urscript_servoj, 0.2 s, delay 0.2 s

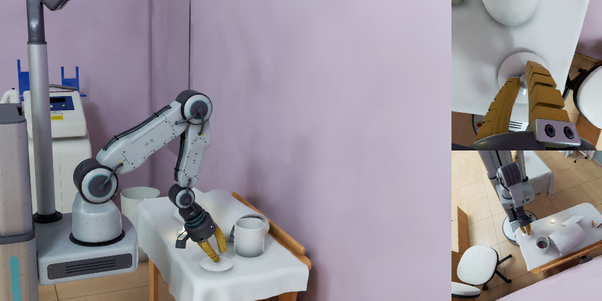R joints -3 51 144 -45 -30, 432 19 809, 50 2 -87, 48 -84 25, 21. Torso joints 499. Camera -176 -1486 1584, 37 89 -26, 93 -38 3
servoj([-0.0502, 0.8816, 2.5165, -0.7819, -0.5239])
rq_move(203)
set_torso([0.499])

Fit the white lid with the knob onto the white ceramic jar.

servoj([-0.0489, 0.8619, 2.5176, -0.7528, -0.5256])
rq_move(248)
